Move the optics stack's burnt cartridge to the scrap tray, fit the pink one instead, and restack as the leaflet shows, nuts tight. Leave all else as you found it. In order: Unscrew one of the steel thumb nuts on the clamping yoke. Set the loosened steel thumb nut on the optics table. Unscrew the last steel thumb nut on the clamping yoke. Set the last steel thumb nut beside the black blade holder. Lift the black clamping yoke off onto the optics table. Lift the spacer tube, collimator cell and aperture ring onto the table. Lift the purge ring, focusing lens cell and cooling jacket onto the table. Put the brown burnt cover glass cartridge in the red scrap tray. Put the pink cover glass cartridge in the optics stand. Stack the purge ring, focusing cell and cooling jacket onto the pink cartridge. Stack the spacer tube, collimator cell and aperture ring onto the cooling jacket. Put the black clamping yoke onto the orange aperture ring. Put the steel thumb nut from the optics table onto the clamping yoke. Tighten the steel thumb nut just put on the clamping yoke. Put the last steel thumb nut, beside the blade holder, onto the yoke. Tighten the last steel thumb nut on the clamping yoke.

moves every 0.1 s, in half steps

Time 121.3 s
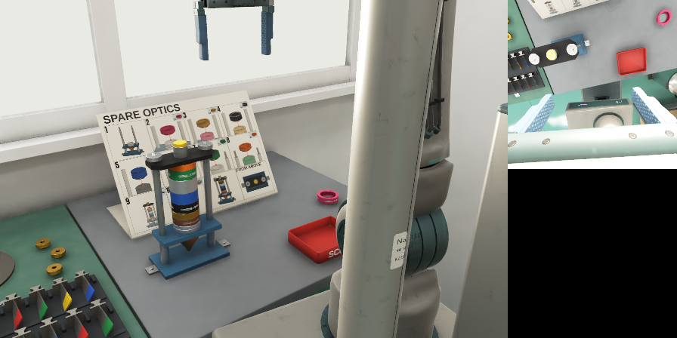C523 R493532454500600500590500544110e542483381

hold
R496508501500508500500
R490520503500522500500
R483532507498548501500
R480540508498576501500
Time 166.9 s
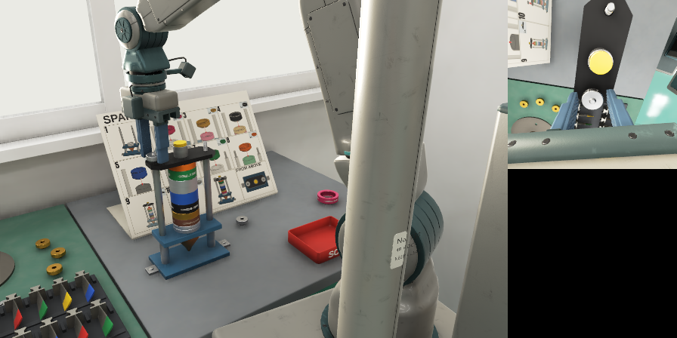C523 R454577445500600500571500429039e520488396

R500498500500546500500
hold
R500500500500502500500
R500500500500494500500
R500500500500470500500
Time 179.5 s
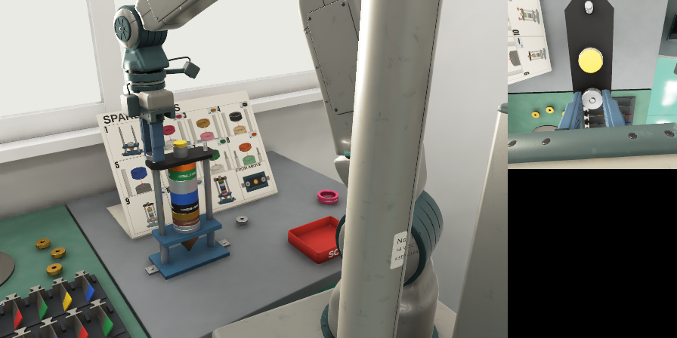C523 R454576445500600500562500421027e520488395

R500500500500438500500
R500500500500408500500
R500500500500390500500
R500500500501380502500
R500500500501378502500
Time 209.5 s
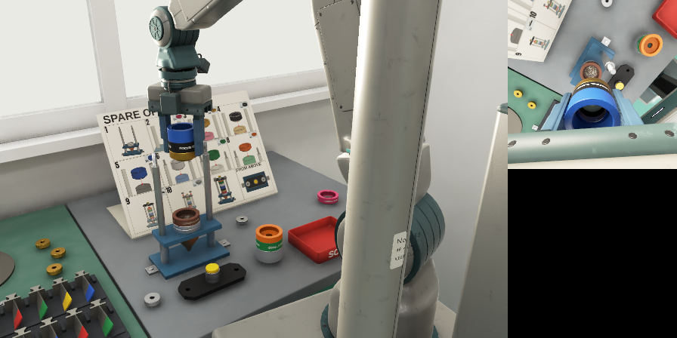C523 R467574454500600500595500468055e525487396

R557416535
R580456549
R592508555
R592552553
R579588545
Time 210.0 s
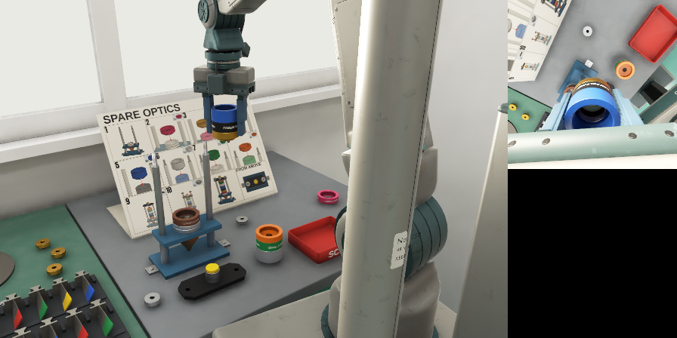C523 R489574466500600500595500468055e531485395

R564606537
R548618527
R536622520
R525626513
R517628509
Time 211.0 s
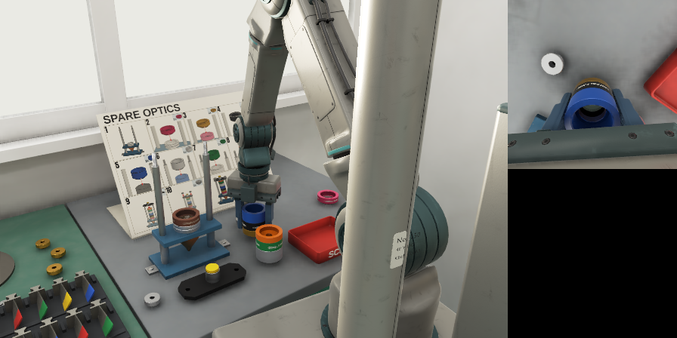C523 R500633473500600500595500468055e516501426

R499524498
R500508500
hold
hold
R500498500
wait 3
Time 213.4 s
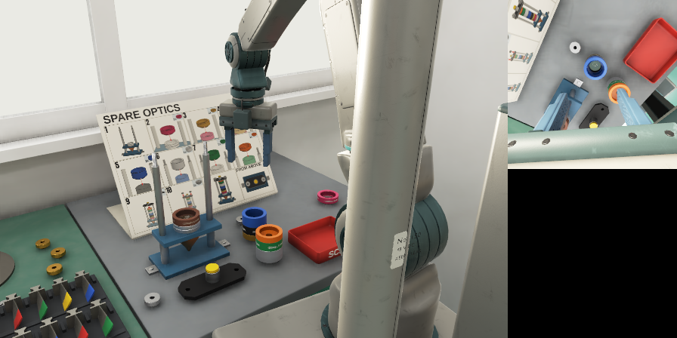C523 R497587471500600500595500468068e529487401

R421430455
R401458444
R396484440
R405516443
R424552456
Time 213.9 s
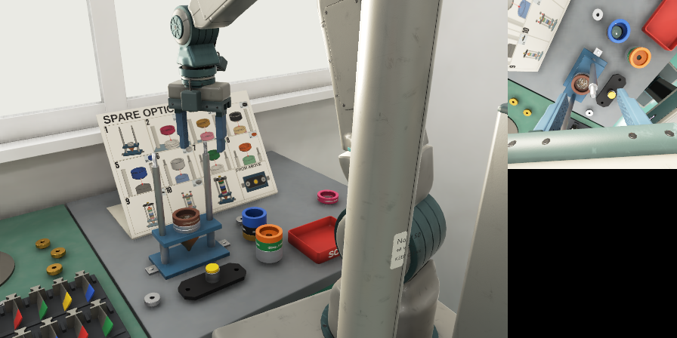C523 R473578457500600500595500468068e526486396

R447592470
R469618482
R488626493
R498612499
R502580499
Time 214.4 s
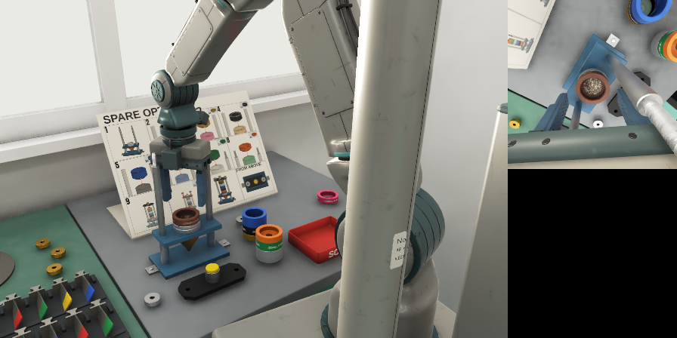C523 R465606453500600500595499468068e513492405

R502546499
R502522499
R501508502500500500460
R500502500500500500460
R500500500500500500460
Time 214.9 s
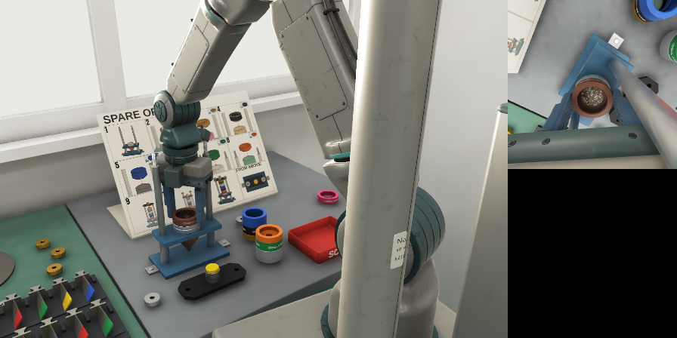C523 R465613453500600500595500468055e510494408

R500500500500500500490
R500500500500500500490
R500500500500500500490
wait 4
R500486500
R502466499
R503434497
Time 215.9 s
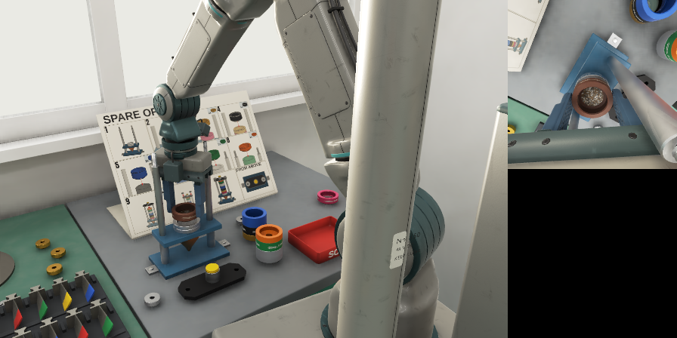C523 R465608453500600500595500468055e512493406

R506410492
R516404478
R529414464
R549452456500500500500
R571492457
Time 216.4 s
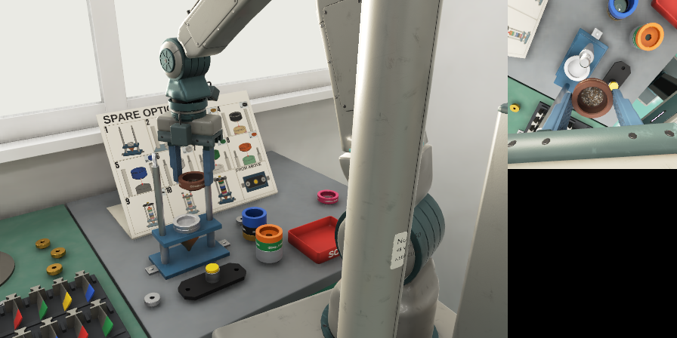C523 R473590445500600500595500468055e526486394

R595522483
R615536513
R622544536
R618544545
R616544550
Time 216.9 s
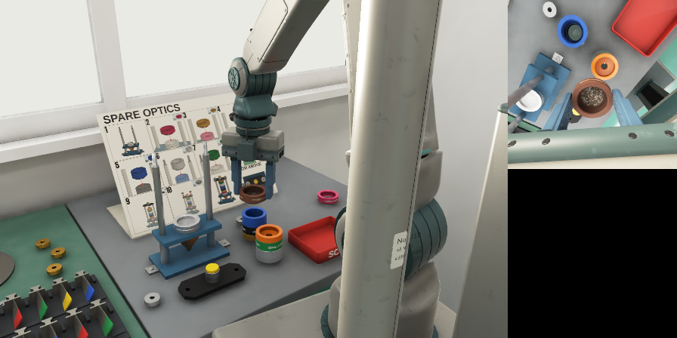C523 R503600450499600500595500468055e535484391

R616546552
R618548552
R616548550
R608556546
R595562542
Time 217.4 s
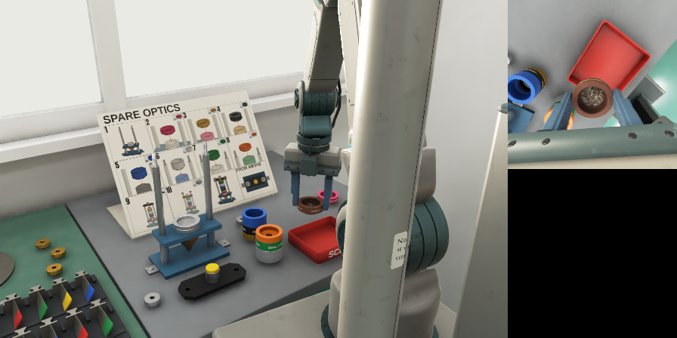C523 R533614463499600499595500468055e535487404

R563558529
R531544513
R509524503
hold
hold
hold
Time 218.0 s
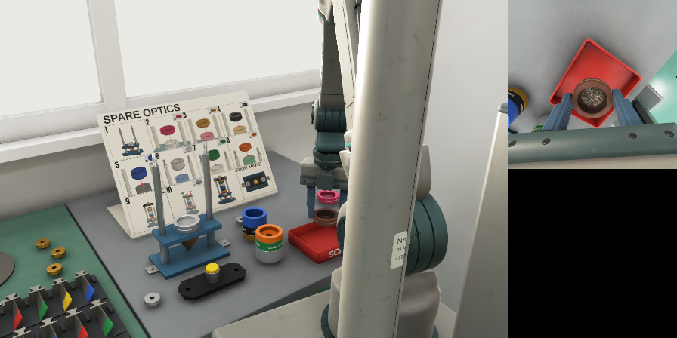C523 R539621465500600500595500468055e534491415

hold
R500508500
R499520498
R499536496
R500546494
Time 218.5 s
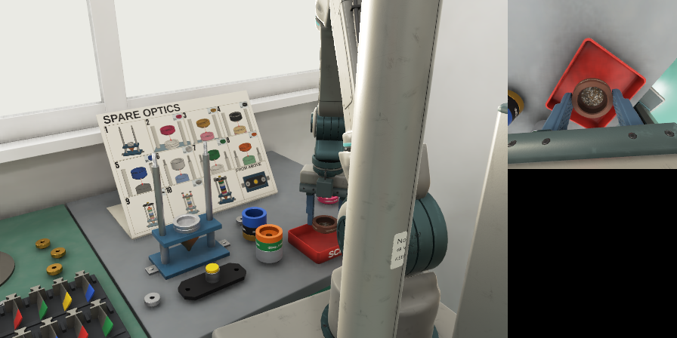C523 R539627465500600500595500468055e534492419

R500544494
R499534496
R499524498
R499516498
hold
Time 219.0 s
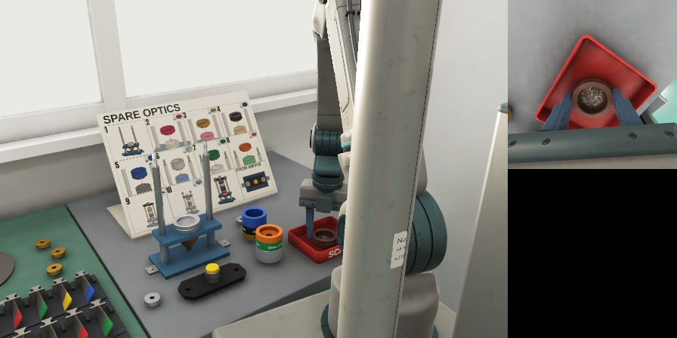C523 R539634464500600500595500468055e533496426

hold
R500500500
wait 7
R500500500500500500514
hold
hold
hold
hold
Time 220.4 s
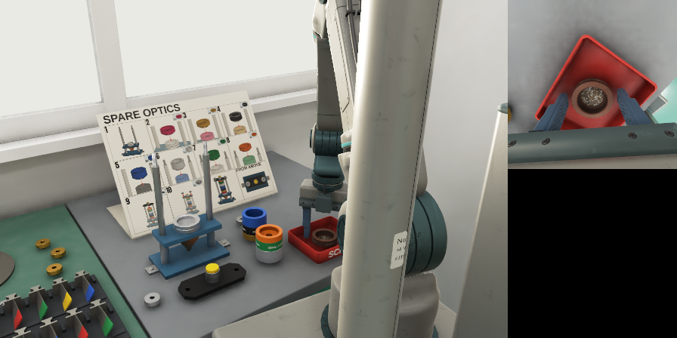C523 R539634464500600500595500468069e533496426

R500492500
R500480500
R500458500
R500436500
R502422506
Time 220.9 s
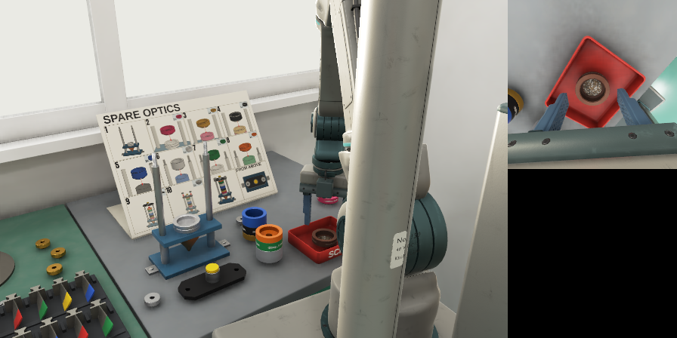C523 R539623464500600500595500468069e534492418

R503418516
R507438544
R514470573
R520502599
R523516614
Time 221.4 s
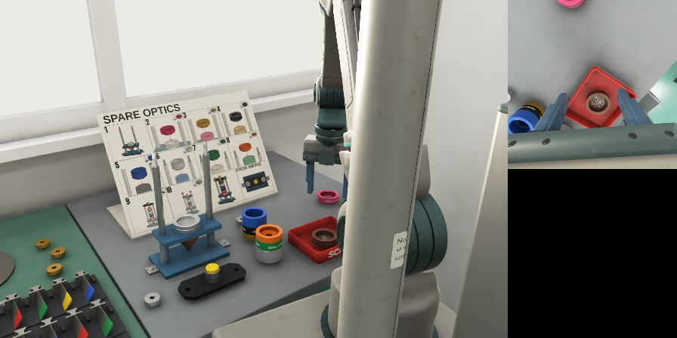C523 R543613482500600499595500468069e535492417

R522522619
R522524621
R521522617
R521520611
R517518589502500501500
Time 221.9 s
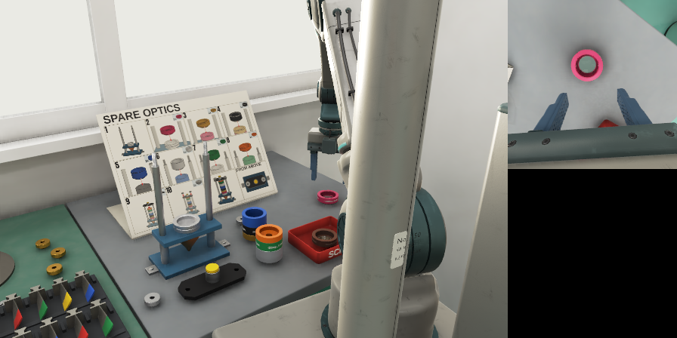C523 R549619512500600499595499468069e535507441

R511514562
R506506534
hold
R501500502
hold
hold
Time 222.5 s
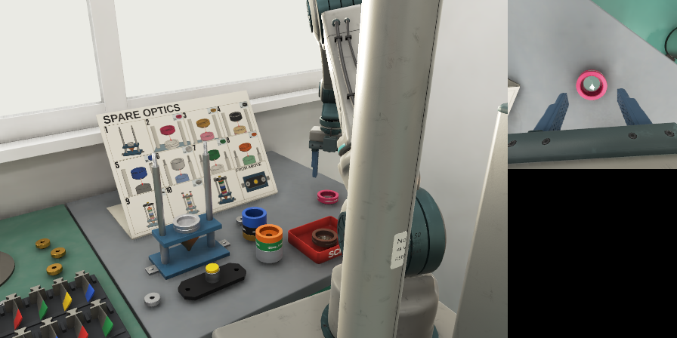C523 R550620518500600500595500468069e536512447

R499508498
R498518499
R498538499
R497556497
R498558494
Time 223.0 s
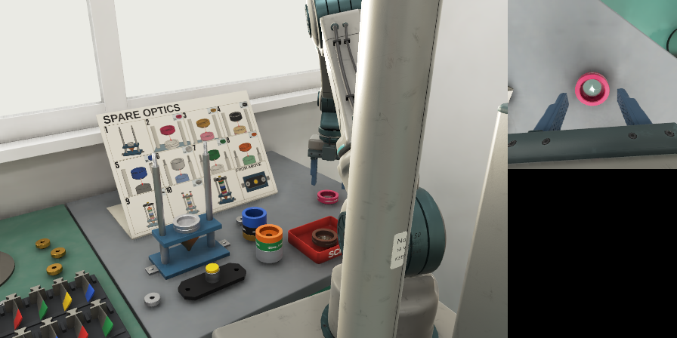C523 R549628518500600500595500468069e536515449

R498542499
R500524500
R500512500
hold
hold
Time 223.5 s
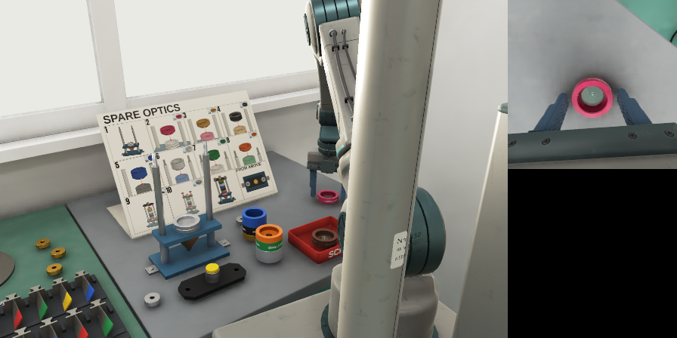C523 R549634517500600500595500468069e536518452

R500500500500502500460
R500500500500502500460
R500500500500500500460
R500500500500500500490
R500500500500500500490
R500500500500500500490
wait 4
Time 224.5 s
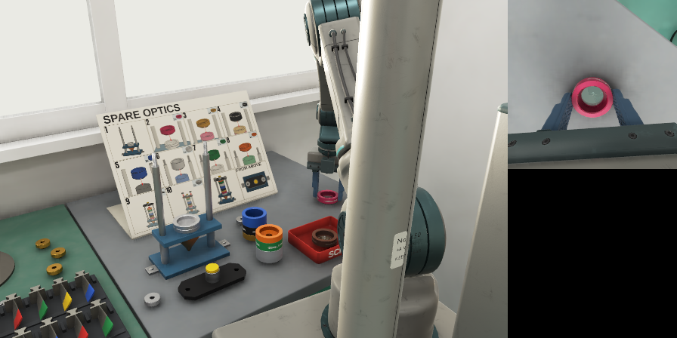C523 R549634517500600500595500468055e535518452

R500484500
R496468495
R479452473
R456444446
R437442423
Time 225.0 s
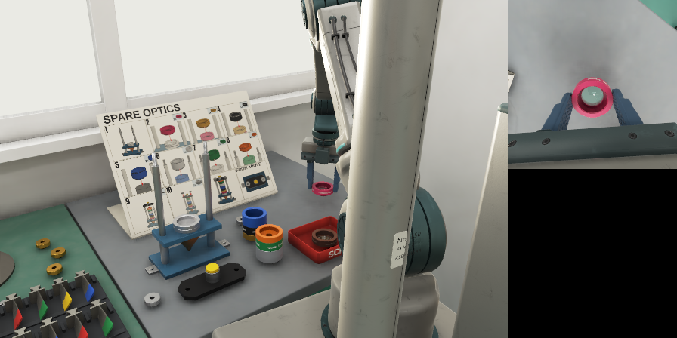C523 R543624510500600501595501468055e533511445

R426448410
R423452405
R422454403
R421456401
R420458401
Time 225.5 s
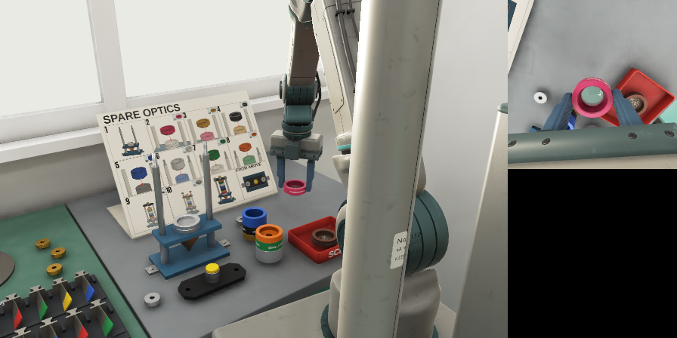C523 R522612485500600501595501468055e527495422

R420456401
R420456401
R421456401
R422456403
R422456403
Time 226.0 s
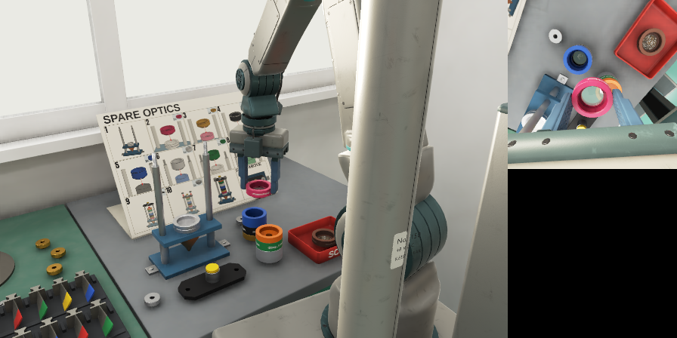C523 R501600459500600501595501467055e529486399

R420458401
R415458407
R410458419
R410464452
R414474491
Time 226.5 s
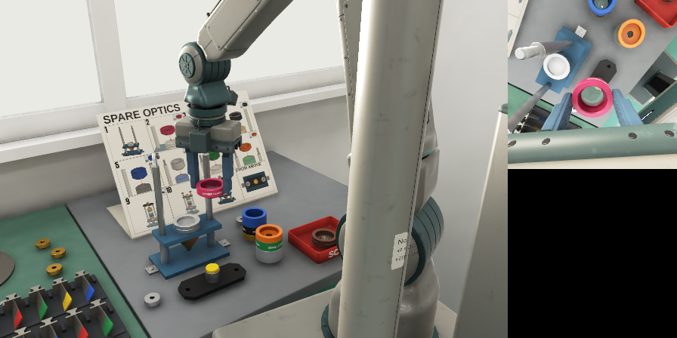C523 R478590440500600501595500468055e533484388

R423496536
R436522564
R454560562
R470586545500500500500
R486580523
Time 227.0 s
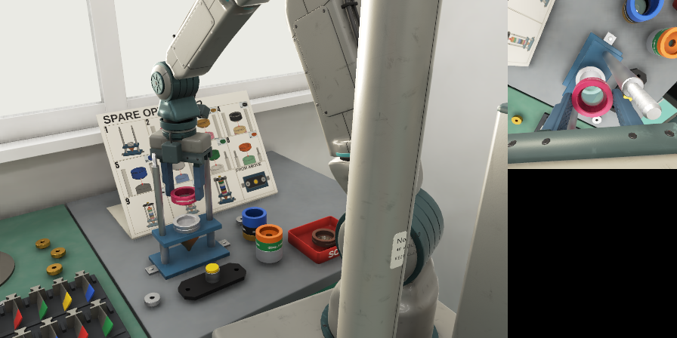C523 R465602453501600500595499467055e515490401

R495556510
R502526501
R502508499
hold
hold
R500502500
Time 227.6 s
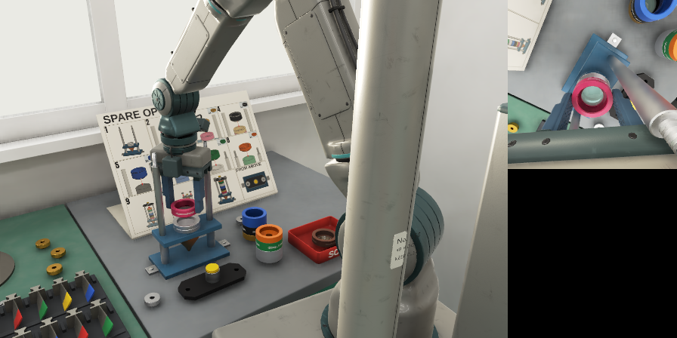C523 R465608453500600500595500468055e511493404

R500504500
R502506499500498500500
R502508499
R502510499
R500510500
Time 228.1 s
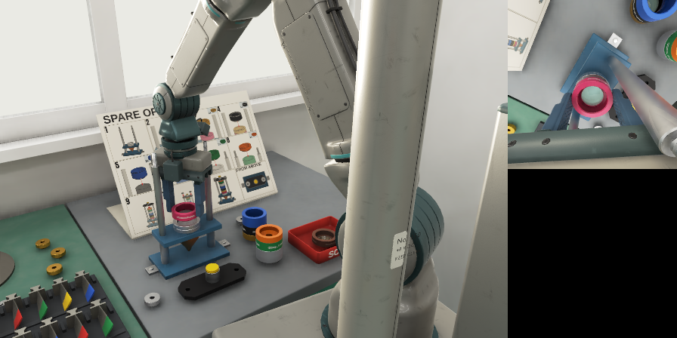C523 R465610453500600500595500468055e511493405

R500510500
R501508502
R501510502
R500510500
R500510500
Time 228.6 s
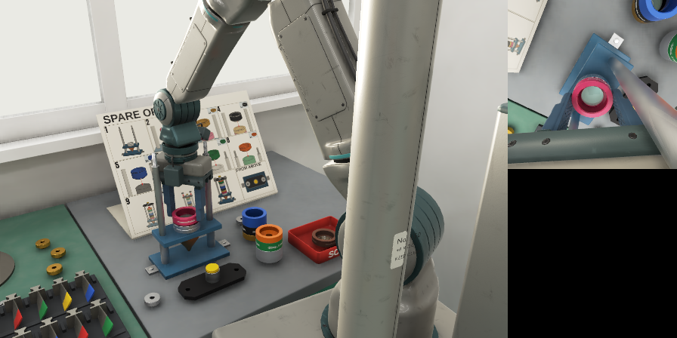C523 R465612453500600500595500468055e509494406

R500508500
hold
R500500500
hold
hold
hold
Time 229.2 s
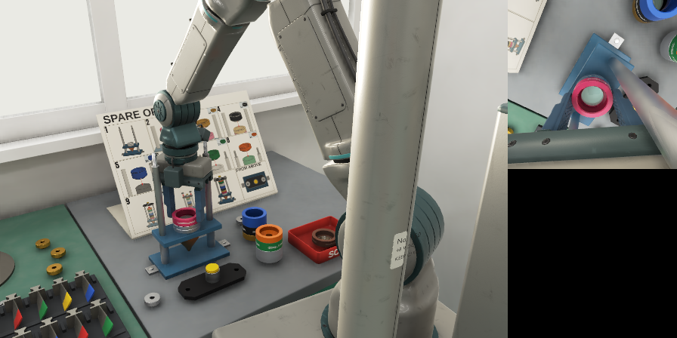C523 R465613453500600500595500468055e509494406

hold
hold
R500500500500500500513
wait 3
R500490500
R500476500
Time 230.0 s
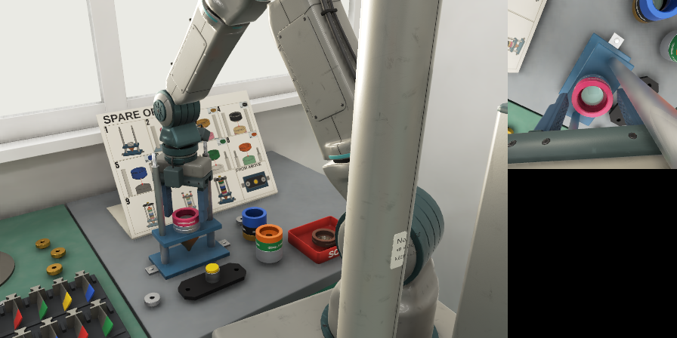C523 R465612453500600500595500468068e509494406

R502448499
R500416500
R505392503
R513382509
R533390519
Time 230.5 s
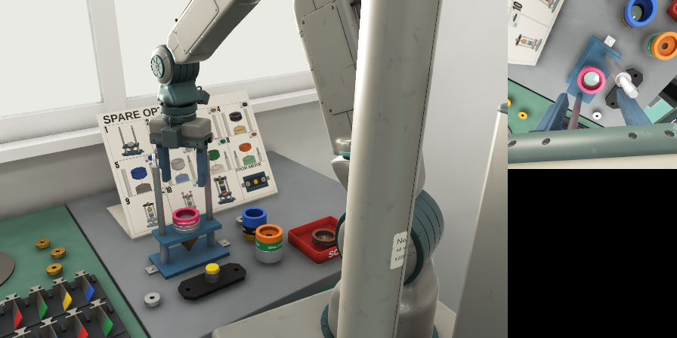C523 R466590454500600500595500468068e520488398

R556410533
R579444547
R595480559
R598516560
R592548555
